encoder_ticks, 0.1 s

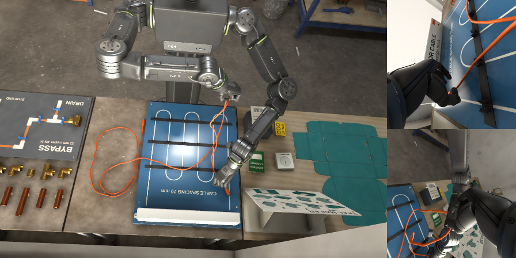R joints 104 9 -93 104 104 -47 -26, 369 166 327, 24 11 -96, -43 90 0, 0, tips 15 32 90, 16 44 92, 6 37 55, -8 36 48, -18 35 44. L joints 50 42 -71 82 53 -36 -17, 599 194 41, 28 20 -94, -58 81 0, 13, tips 14 -22 91, 14 -57 92, 5 -37 62, -8 -34 56, -18 -33 50. Torso joints 781. Base. Camera 914 -16 1137, -46 6 -89, -3 100 9
3231,2151,994,3233,3236,1518,1747,0,15,32,90,16,44,92,6,37,55,-8,36,48,-18,35,44,2617,2531,1240,2985,2655,1636,1850,13,14,-22,91,14,-57,92,5,-37,62,-8,-34,56,-18,-33,50,781,0,0,2048

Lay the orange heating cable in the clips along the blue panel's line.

3230,2151,994,3233,3236,1518,1746,0,15,36,88,17,39,89,6,37,55,-8,36,48,-18,35,44,2603,2517,1236,2957,2649,1659,1840,13,14,-22,91,14,-57,92,5,-36,63,-8,-34,55,-17,-32,50,781,0,0,2048
